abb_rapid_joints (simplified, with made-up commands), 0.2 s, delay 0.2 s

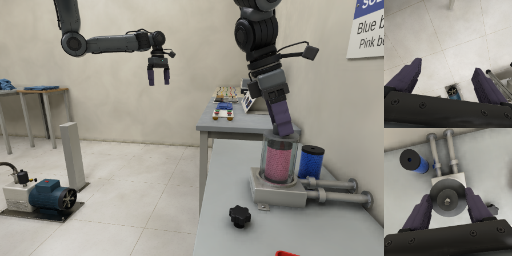R joints 25 65 -54 81 -42 -30 -59, 453 -534 173, 28 -20 -94, -58 -81 0, 62. L joints -4 -1 -4 106 11 -101 108, 409 220 220, 1 -5 -100, -90 -43 1, 94. Torso joints 685. Base. Camera 67 -870 297, 42 87 -27, 90 -43 0
T_ROB_R: MoveAbsJ [25.2,64.8,-54.5,80.7,-41.8,-30.0,-59.4], v10, fine, tool0;
T_ROB_R: g_MoveTo 61.9;
T_ROB_L: MoveAbsJ [-4.1,-0.6,-4.1,105.5,11.2,-100.7,108.4], v10, fine, tool0;
T_ROB_L: g_MoveTo 94.0;
Set_torso [684.8];
Set_base [0.0,0.0,0.0];

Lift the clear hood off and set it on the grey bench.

T_ROB_R: MoveAbsJ [25.2,64.5,-54.5,80.5,-41.7,-30.0,-59.5], v10, fine, tool0;
T_ROB_R: g_MoveTo 21.9;
